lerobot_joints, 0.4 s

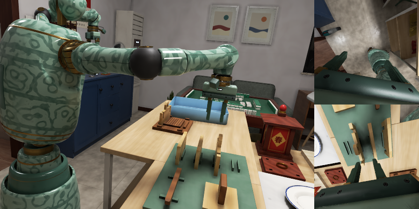R joints 124 83 -106 78 -128 117 -79, 444 -606 167, 0 1 -100, -56 83 1, 36. L joints 2 125 30 111 164 -111 70, 410 347 330, 0 0 -100, 0 -100 0, 110. Torso joints 234. Base. Camera -219 -1045 392, 64 73 -25, 76 -64 9
{"right_j1.pos": 123.9, "right_j2.pos": 83.3, "right_j3.pos": -106.2, "right_j4.pos": 77.6, "right_j5.pos": -127.7, "right_j6.pos": 117.3, "right_j7.pos": -79.2, "right_grip.pos": 32, "left_j1.pos": 2.1, "left_j2.pos": 124.9, "left_j3.pos": 29.8, "left_j4.pos": 111.1, "left_j5.pos": 163.9, "left_j6.pos": -111.3, "left_j7.pos": 70.4, "left_grip.pos": 100, "t1.pos": 233.9, "forward.pos": 0.0, "left.pos": 0.0, "turn_left.pos": 0.0}

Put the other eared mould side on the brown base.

{"right_j1.pos": 120.2, "right_j2.pos": 83.8, "right_j3.pos": -106.5, "right_j4.pos": 69.7, "right_j5.pos": -124.9, "right_j6.pos": 111.6, "right_j7.pos": -84.6, "right_grip.pos": 32, "left_j1.pos": 2.1, "left_j2.pos": 124.9, "left_j3.pos": 29.8, "left_j4.pos": 111.1, "left_j5.pos": 163.9, "left_j6.pos": -111.3, "left_j7.pos": 70.4, "left_grip.pos": 100, "t1.pos": 233.9, "forward.pos": 0.0, "left.pos": 0.0, "turn_left.pos": 0.0}
